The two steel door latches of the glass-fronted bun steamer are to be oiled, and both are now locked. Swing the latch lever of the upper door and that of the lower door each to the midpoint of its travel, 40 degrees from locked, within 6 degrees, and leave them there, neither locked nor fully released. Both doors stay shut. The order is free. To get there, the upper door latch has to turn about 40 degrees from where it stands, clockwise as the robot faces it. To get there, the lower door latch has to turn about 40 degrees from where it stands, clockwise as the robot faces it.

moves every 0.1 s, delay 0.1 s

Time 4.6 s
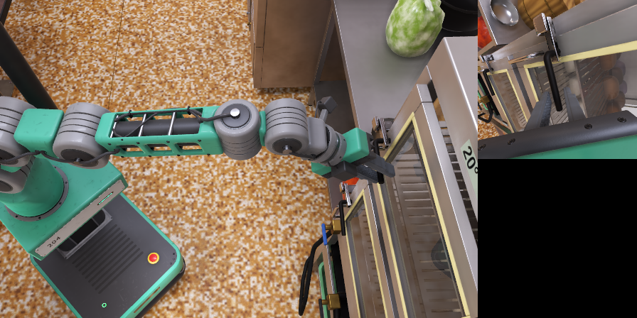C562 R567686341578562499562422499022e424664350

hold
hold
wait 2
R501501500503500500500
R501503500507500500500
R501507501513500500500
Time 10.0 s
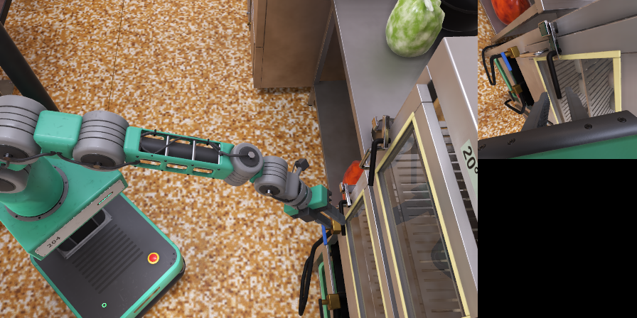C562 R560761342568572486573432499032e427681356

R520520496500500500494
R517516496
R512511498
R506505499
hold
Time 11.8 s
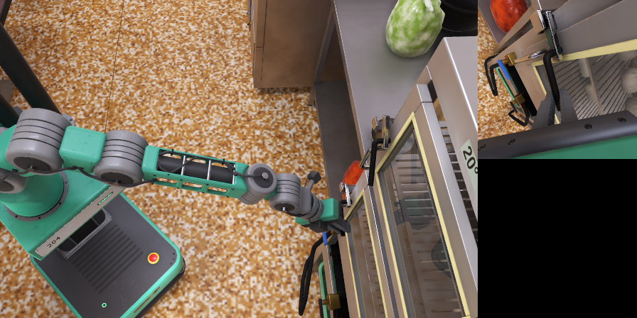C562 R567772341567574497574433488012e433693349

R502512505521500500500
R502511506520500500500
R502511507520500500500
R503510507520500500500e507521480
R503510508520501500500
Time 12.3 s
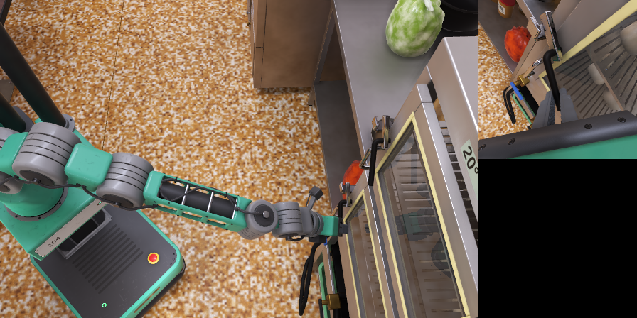C562 R567777344566572522575442467012e435701340

R503508508518501500500
R503506506514501500500
R503504504509501499500
R503502503505501499500
hold
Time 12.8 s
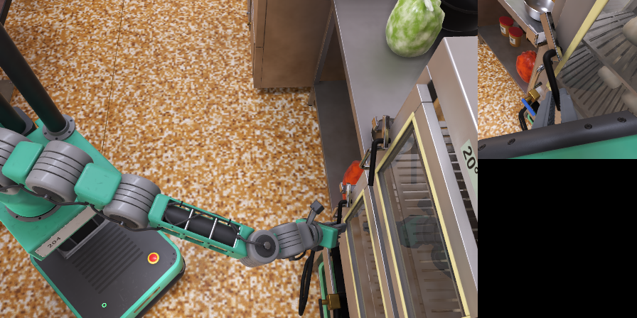C562 R566780347565566537575451455012e437710335

hold
R502500501501500500520
hold
hold
hold
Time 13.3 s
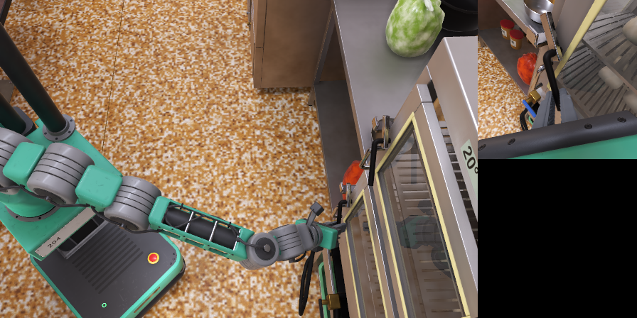C562 R567780347565565538575451455020e437711335

R500501500501501500500
hold
R499500499
R496497497499500500500
R491493495498500500500
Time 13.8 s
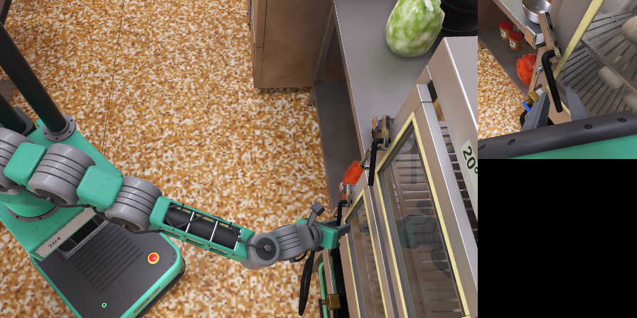C562 R567780347566565538575452454032e437710335

R483486492498500500500
R475481490499500500540
R467477489499500500540
R461478490500499500540
R457479491500499501540
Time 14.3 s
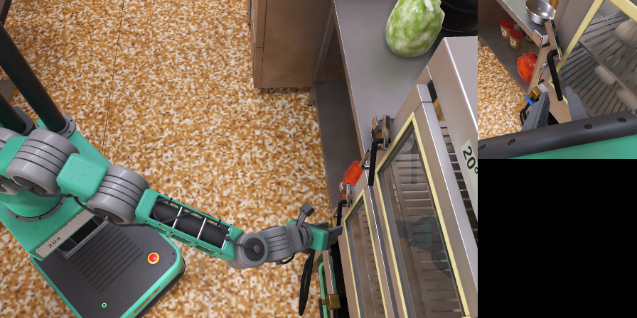C562 R556773343566566536574450455032e429690334

R456482492500500501540
R456485495500500501540
R458489497500499501540
R467492498500499501537
R478496499
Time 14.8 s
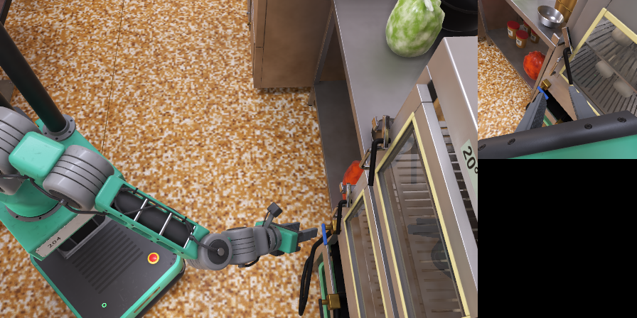C562 R536765339566566536574450455053e416673334

R489499500
R496500500
hold
hold
hold
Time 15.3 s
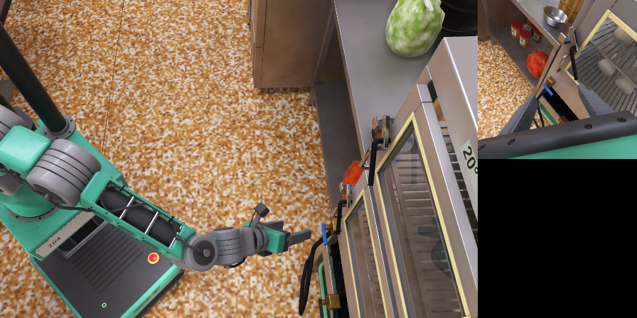C562 R532764339566566536575451455077e414671334

hold
hold
hold
hold
hold
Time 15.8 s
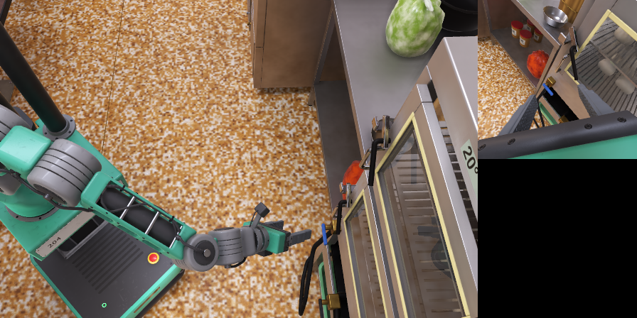C562 R532764339566566537575451455077e414671334

hold
hold
hold
hold
hold
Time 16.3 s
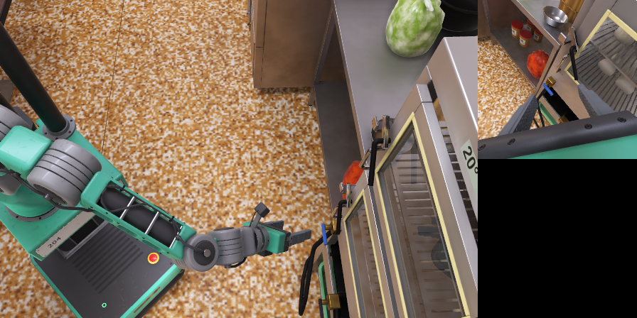C562 R532764339566566537575451455077e414671334

done
